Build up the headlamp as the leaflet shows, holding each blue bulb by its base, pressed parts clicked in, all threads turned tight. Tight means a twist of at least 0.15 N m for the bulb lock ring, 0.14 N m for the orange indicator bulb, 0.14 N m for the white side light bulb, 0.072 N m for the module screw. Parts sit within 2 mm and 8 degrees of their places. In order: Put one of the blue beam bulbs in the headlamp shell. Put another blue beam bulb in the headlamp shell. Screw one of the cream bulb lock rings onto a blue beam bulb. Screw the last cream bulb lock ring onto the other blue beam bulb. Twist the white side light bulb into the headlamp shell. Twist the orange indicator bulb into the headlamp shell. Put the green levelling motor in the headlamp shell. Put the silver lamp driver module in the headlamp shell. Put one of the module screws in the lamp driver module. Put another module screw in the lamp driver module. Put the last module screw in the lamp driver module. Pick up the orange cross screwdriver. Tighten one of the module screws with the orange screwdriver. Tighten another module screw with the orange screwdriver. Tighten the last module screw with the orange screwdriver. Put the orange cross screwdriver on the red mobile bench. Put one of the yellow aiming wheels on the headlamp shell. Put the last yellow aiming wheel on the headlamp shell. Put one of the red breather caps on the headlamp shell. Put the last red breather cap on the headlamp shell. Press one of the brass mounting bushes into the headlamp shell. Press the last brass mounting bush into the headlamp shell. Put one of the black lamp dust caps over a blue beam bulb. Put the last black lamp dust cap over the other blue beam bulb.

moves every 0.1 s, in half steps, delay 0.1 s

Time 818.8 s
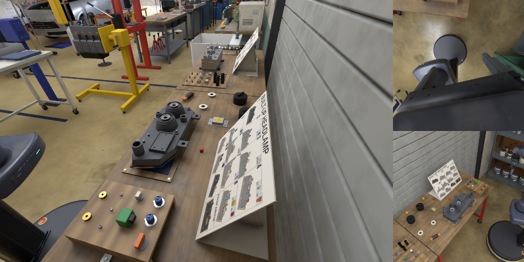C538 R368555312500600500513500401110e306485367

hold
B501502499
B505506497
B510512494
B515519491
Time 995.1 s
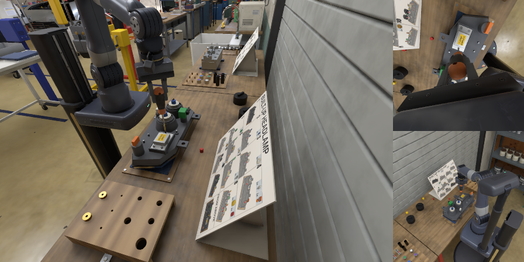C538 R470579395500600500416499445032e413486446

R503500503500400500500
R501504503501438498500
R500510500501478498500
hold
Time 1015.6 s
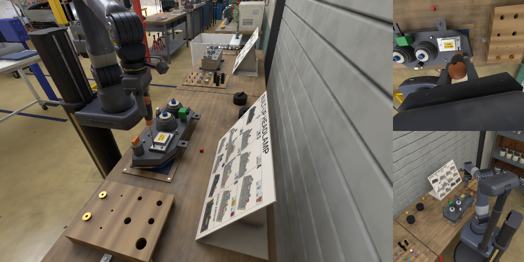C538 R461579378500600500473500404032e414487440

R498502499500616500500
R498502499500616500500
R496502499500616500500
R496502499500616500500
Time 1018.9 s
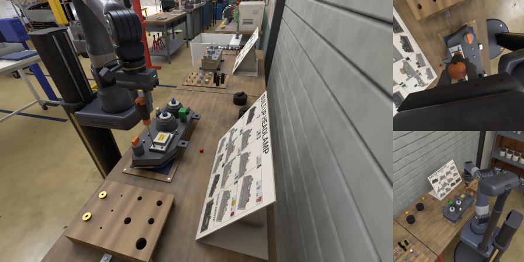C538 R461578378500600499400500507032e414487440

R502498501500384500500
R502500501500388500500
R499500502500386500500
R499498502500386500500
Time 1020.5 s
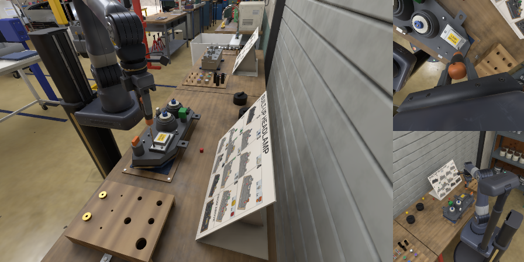C538 R461579379500600500547500412032e414487440

R499502497500616500500
R498502499500618500500
R498502499500616500500
R498502499500614500500
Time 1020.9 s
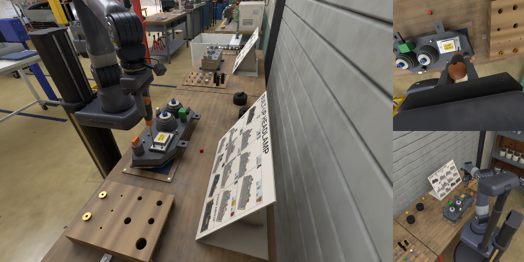C538 R461579378500600499463499407032e414487440

R498502499500616500500
R496502499501616498500
R496502499501616498500
R498502499500614500500
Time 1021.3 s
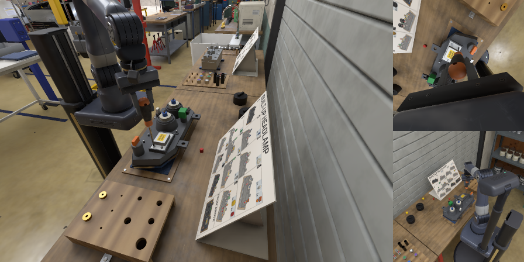C538 R461579378500600499405500469032e414487440

R498502499502616501500
R497502501500618500500
R497502503500618500500
R497502503500616500500
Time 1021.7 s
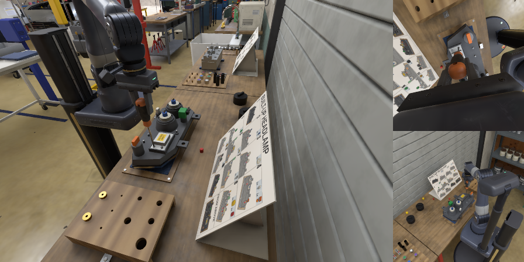C538 R460579378500600500415500552032e414487440

R499502502500618500500
R499502502500616500500
R499502502500616500500
R499502502500618500500
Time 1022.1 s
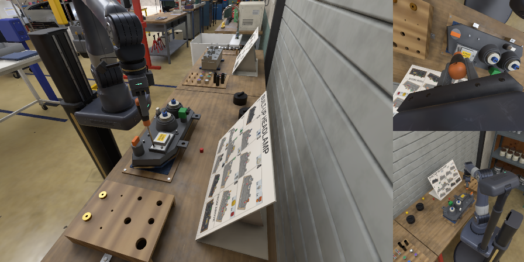C538 R460579379499600500485500599032e414487440

R499502502500616500500
R499502502500608500500
R499502502500568500500
R499502502500524500500
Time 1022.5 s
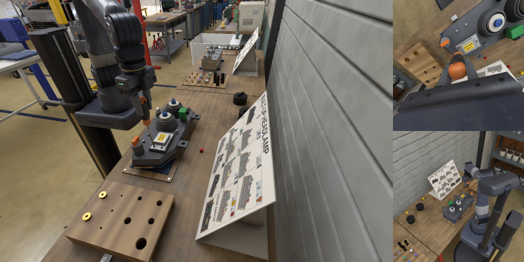C538 R460579379500600500561500579032e414487440

hold
hold
R500496500
R500492500500492500500
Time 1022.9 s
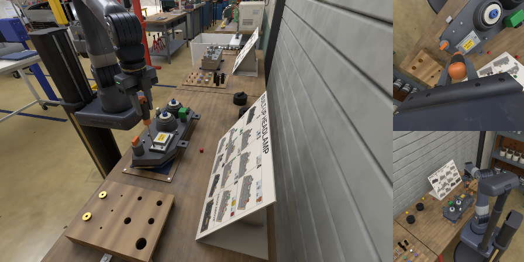C538 R460579379500600500565500576032e414487440

R498492499500452500500
R498496499500408500500
R499498497500390500500
R501498498500386500500
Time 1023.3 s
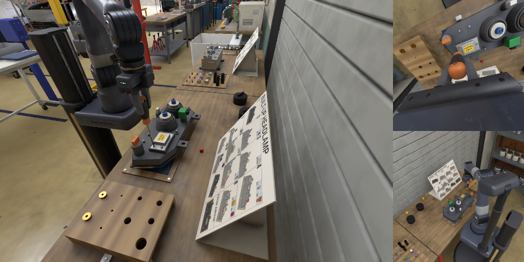C538 R460578379500600500512500599032e414487440

R501498498500386500500
R500500500500386500500
R498500499500386500500
R501498498500388500500
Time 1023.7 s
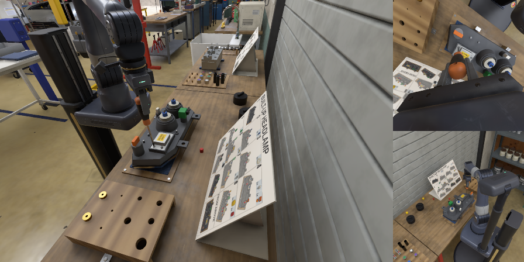C538 R460578378499600500432500573032e414487440

R501498498500386500500
R502500501500384500500
R502500501500388500500
R502498501500386500500
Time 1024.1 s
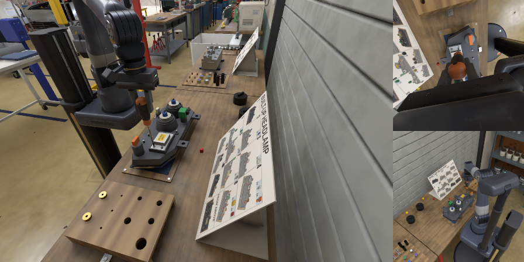C538 R461578378500600499400500496032e414487440

R500498500500384500500
R500500500500386500500
R501500503500386500500
R501498503500386500500
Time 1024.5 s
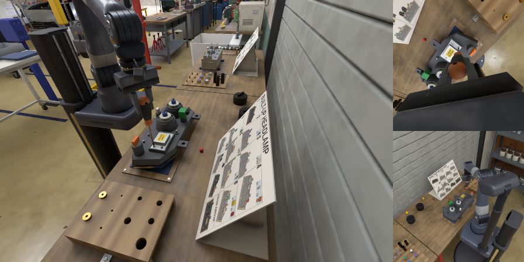C538 R461578378500600500440500420032e414487440

R499498502500386500500
R499500502500386500500
R499500502500388500500
R499498502500384500500
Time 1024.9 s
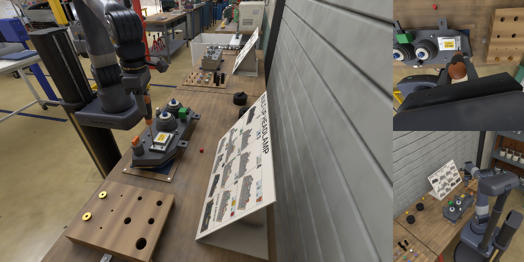C538 R461578379500600500521500402032e414487440

R499498502500384500500
R499500502498392499500
R499506502498432499500
R497510501500484500500
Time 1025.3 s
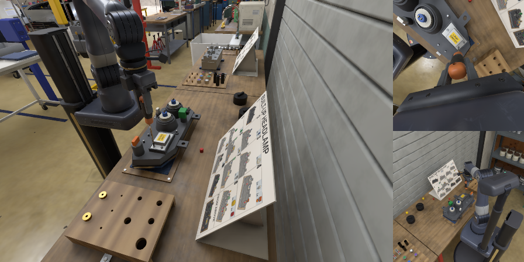C538 R461579379500600500581500441032e414487440

R498506499500546500500
R500502500500592500500
R501502498500610500500
R501502498500616500500
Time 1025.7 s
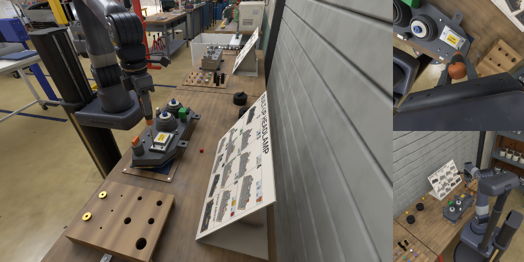C538 R461579379500600500538500408032e414487440

R499502497500618500500
R499502497500618500500
R499502497501616498500
R498502499500616500500
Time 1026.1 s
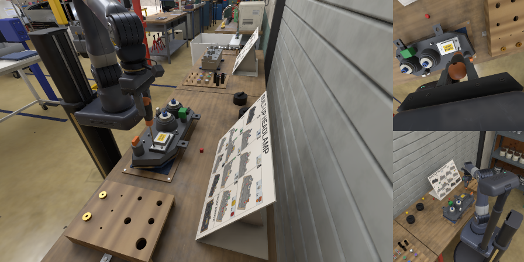C538 R461579378500600500454500411032e414487440

R498502499500618500500
R498502499500616500500
R496502499501614498500
R496502500500616500500
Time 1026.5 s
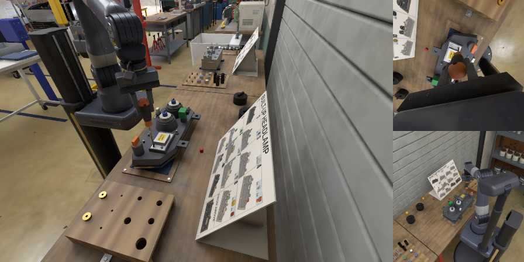C538 R461579378500600499402500479032e414487440

R497502501500616500500
R497502501500614500500
R497502501500616500500
R497502501500616500500
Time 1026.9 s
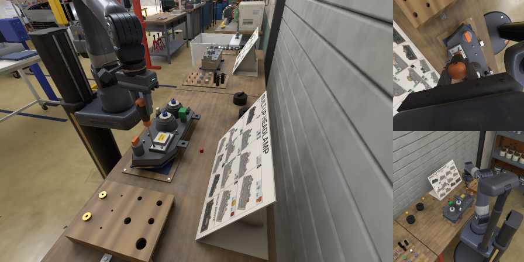C538 R460580378500600500421500561032e414487440

R497502501500616500500
R499502502500616500500
R499502504500616500500
R499502504500614500500
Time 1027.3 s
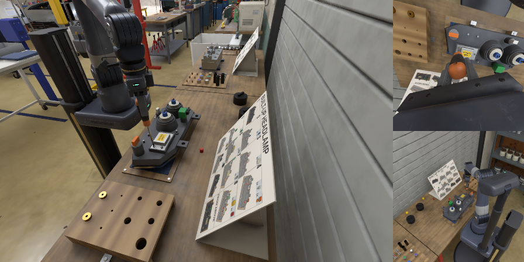C538 R460580379500600500497500600032e414487440

R499502502500614500500
R501502503500606500500
R499502502500568500500
R499502502500524500500
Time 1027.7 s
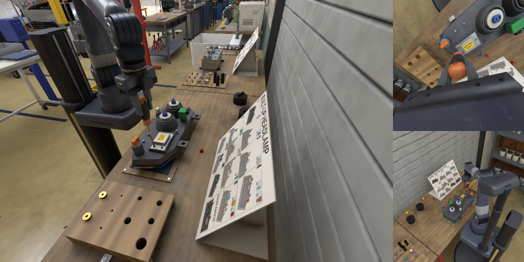C538 R460580379500600500563500578032e414487440

hold
hold
R500496500
R500492500500492500500
R498492499500452500500
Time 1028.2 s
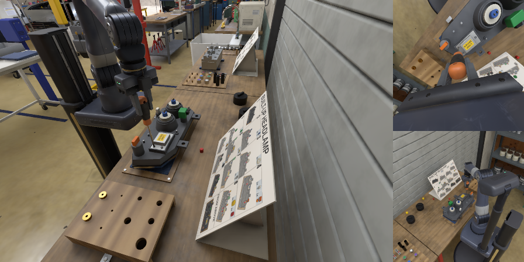C538 R460579379500600500564500577032e414487440

R498494499500408500500
R499498497500390500500
R499498497500386500500
R499500497500388500500
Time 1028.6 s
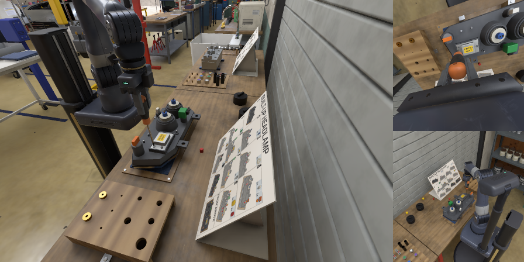C538 R460578379500600500502500600032e414487440

R500500500500386500500
R500500500500384500500
R501498498500384500500
R501498498500384500500
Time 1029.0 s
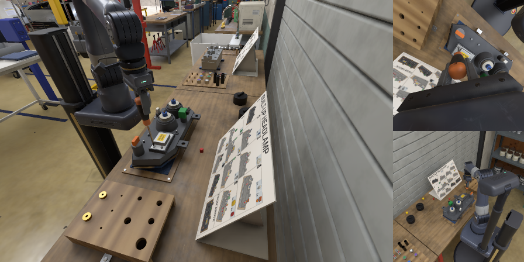C538 R460579378500600500425500566032e414487440

R503498499500386500500
R502500501500386500500
R502500501500386500500
R500498500500386500500
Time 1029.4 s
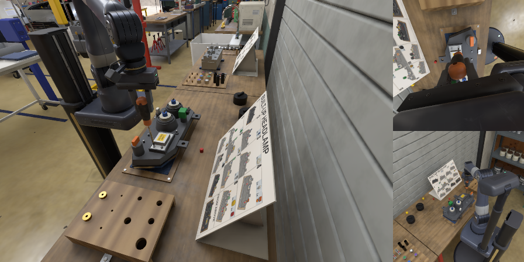C538 R461579378500600500401500484032e414487440

R500498500500386500500
R501500503500386500500
R501500503500386500500
R501500503500386500500
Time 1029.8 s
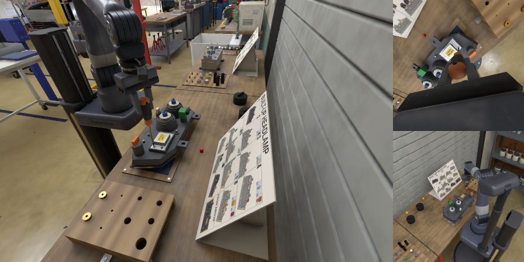C538 R461578378500600500449500414032e414487440

R499498502500386500500
R499498504498384499500
R499498502498388499500
R499498502500384500500
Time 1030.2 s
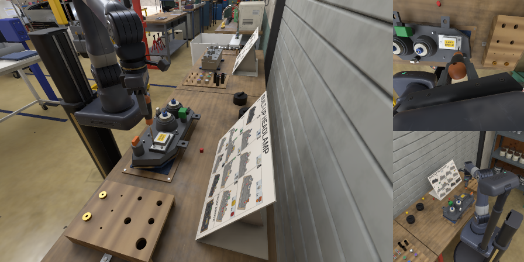C538 R461578379501600500532500405032e414487440

R497500501500392500500
R497506501500434500500
R499510502500484500500
R500508500500544500500
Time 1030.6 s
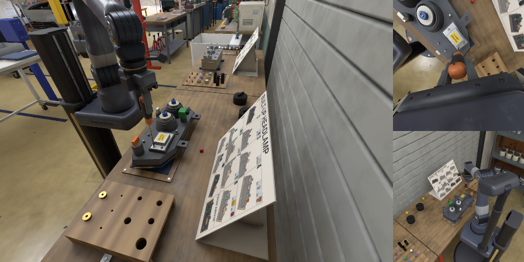C538 R461579379500600500581500441032e414487440

R500502500500592500500
R501502498500614500500
R501502498500618500500
R499502497500616500500
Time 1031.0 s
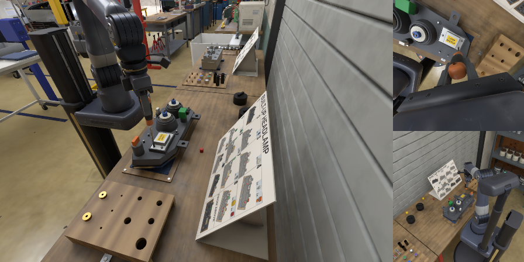C538 R461580379500600500527500404032e414487440

R499502497500616500500
R498502499500614500500
R498502499500616500500
R496502499500616500500
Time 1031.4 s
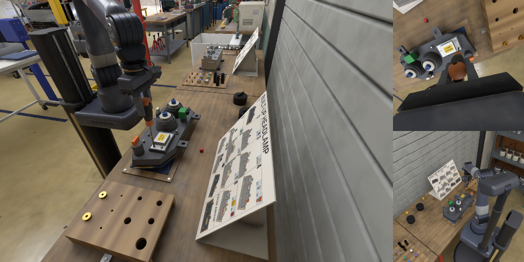C538 R461580378500600499444499417032e414487440

R496502499502616501500
R496502499502618501500
R497502501500616500500
R497502501500614500500
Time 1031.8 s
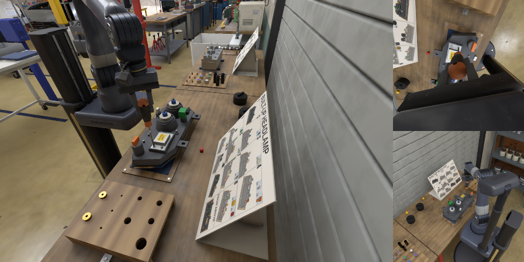C538 R461580378500600500400500491032e414487440

R497502501500614500500
R497502501500614500500
R497502503500614500500
R497502503500616500500
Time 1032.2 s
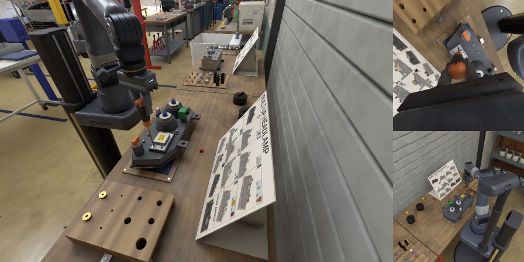C538 R460580378500600500429500570032e414487440

R499502502502616501500
R499502502502616501500
R499502504500614500500
R499502504500614500500
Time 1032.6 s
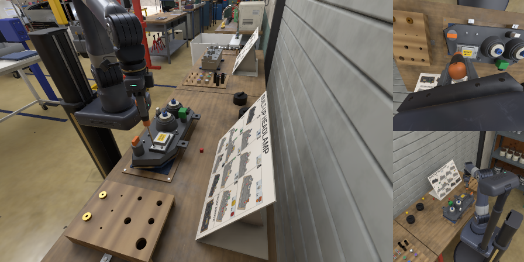C538 R460580379500600500508500600032e414487440

R501502503500608500500
R501502503502566501500
R500502500500522500500
R499502502500504500500
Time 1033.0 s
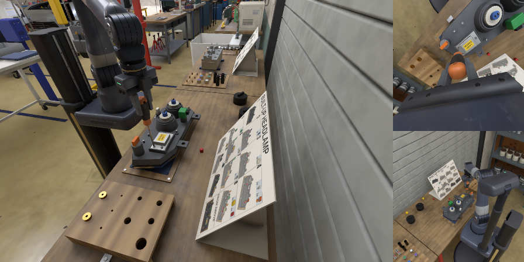C538 R460580379500600500564500577032e414487440

hold
hold
R500496500
R498492499502490501500
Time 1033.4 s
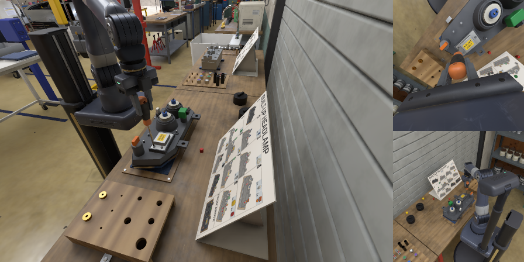C538 R460580379500600500565500576032e414487440

R498492499500454500500
R498496499500416500500
R500498500500398500500
R501498498501394498500
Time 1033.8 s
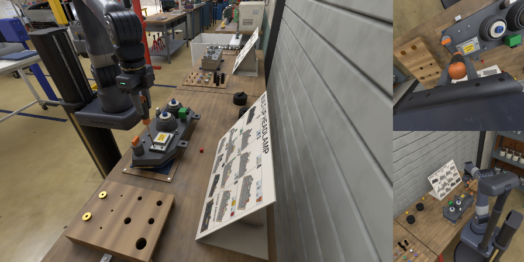C538 R460579379499600500517500599032e414487440

R499498497501394498500
R499498497500394500500
R501500498498394499500
R501500498500392500500
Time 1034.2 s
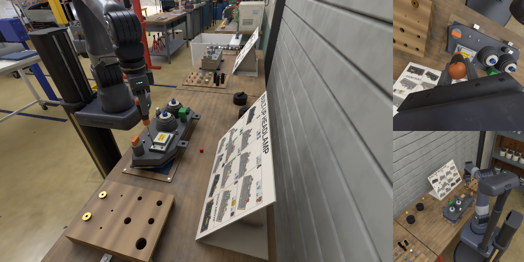C538 R460579378500600500441500580032e414487440

R500498500500394500500
R500498500500396500500
R502500501500394500500
R502500501500392500500
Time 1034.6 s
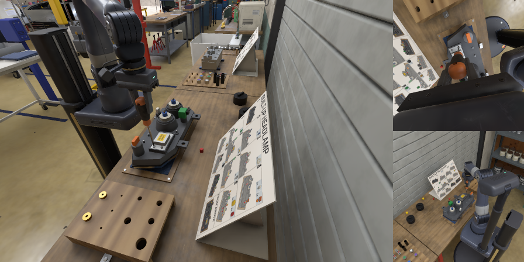C538 R461579378500600500401500512032e414487440

R502498501500396500500
R500498500500394500500
R500500500500394500500
R502500501500402500500
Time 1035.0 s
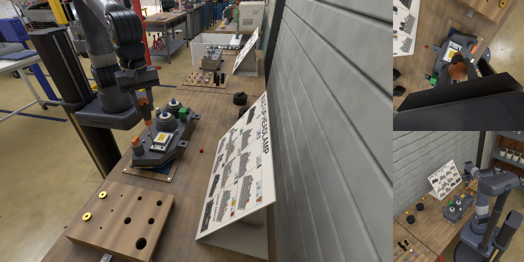C538 R461579378500600500422500437032e414487440

R501504503500438500500
R499510502500478500500
hold
hold
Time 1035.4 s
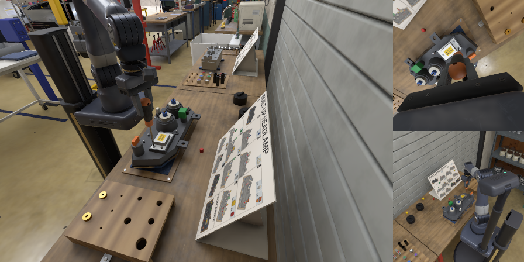C538 R461580378500600499442500418032e414487440

R498502499500536500500
R498502499500572500500
R498502499500586500500
R498502499500588500500
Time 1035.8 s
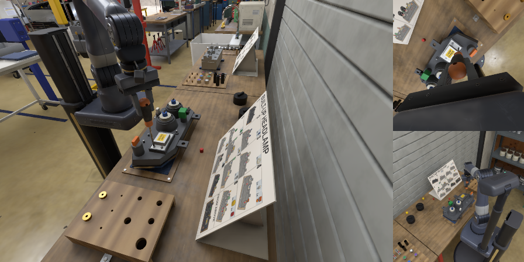C538 R461580378500600499414500449032e414487440

R498502499500586500500
R498502499500584500500
R497502501500588500500
R497502501500588500500
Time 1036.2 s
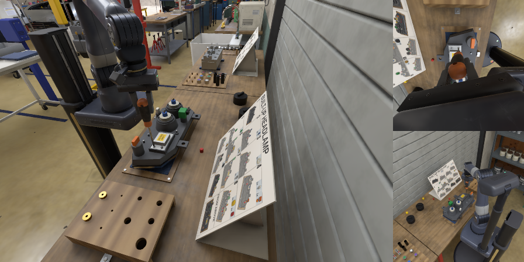C538 R461580378500600499401500510032e414487440

R497502501500588500500
R497502501500586500500
R497502501500584500500
R497502501500582500500
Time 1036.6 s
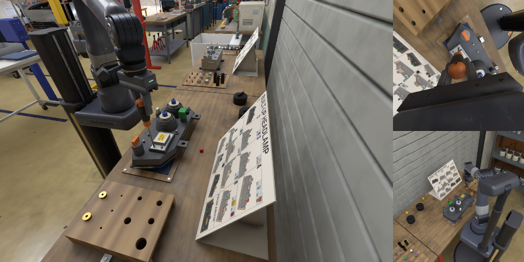C538 R460580378499600499427500569032e414487440

R500500500500480500500
R500500500500446500500
hold
hold
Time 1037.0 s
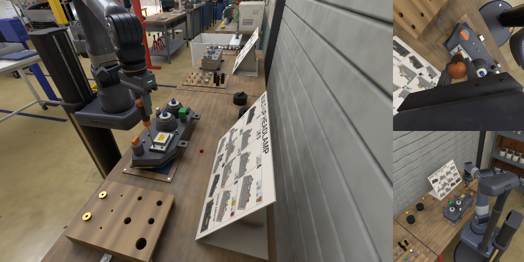C538 R460580378499600499421500562032e414487440

hold
R499502502500524500500
R497504501501546498500
R497504501503536499500
R500504500
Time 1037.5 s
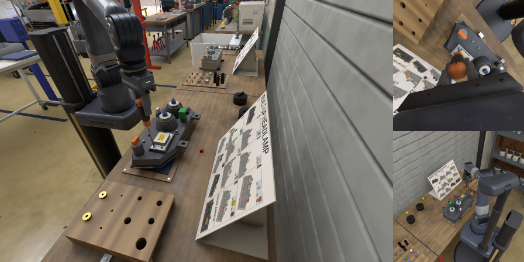C538 R460580378500600499435500576032e414487440

hold
hold
R499492502500488500500
R499482502500470500500
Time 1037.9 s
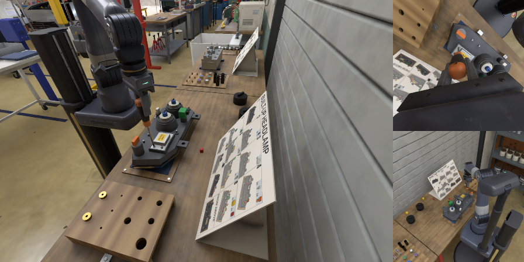C538 R460580378500600500436500577032e414487440

R499476502500442500500
R500480500501418498500
R503486499500404500500
R504494500500402500500
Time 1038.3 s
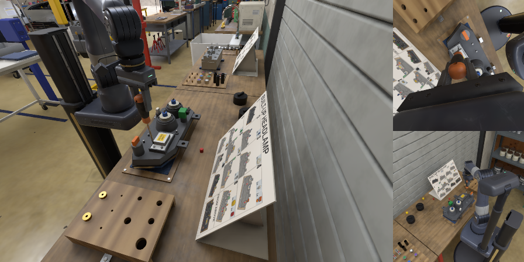C538 R460576378500600500407500537032e413487441

R507498498500400500500
R507498498500398500500
R507498498500398500500
R506498500500398500500
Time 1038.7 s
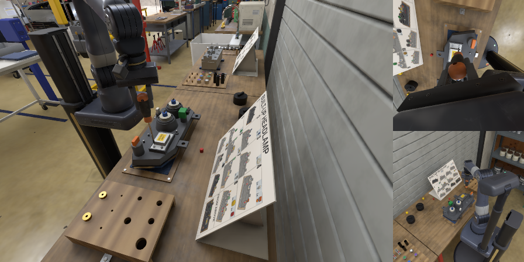C538 R462575378500600500407500462032e414487440

R504500500500398500500
R504500500500398500500
R507500498500398500500
R507500498500398500500
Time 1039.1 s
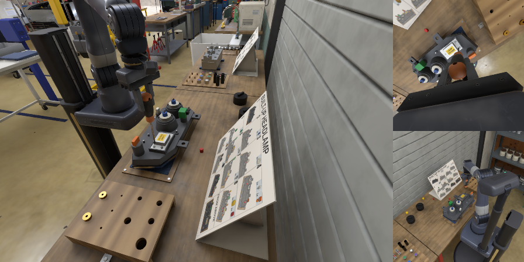C538 R463575378500600500461500408032e415487439

R505498498498400499500
R504498500498400499500
R506498500500400500500
R507500498500398500500
